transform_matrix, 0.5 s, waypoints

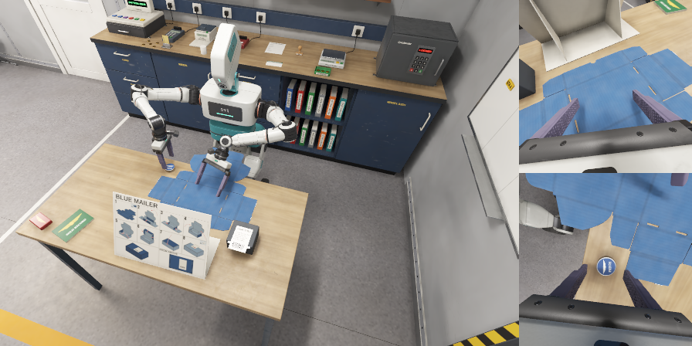R 466 -218 866, 0 0 -100, 99 12 0, 86. L 570 62 857, 64 -20 -74, -30 -96 0, 128. Base. Camera 1334 532 1952, -64 -17 -75, -29 96 3
right matrix: -0.117 0.993 0.003 0.466 0.993 0.117 -0.002 -0.218 -0.002 0.003 -1.000 0.866; gripper: 0.086
left matrix: 0.712 -0.295 0.637 0.570 -0.217 -0.955 -0.201 0.062 0.668 0.005 -0.744 0.857; gripper: 0.128
base: 0.000 0.000 0.000

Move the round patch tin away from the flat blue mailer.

right matrix: -0.116 0.993 0.003 0.467 0.993 0.116 -0.001 -0.218 -0.002 0.003 -1.000 0.817
left matrix: 0.710 -0.298 0.638 0.570 -0.219 -0.954 -0.202 0.062 0.669 0.004 -0.743 0.857
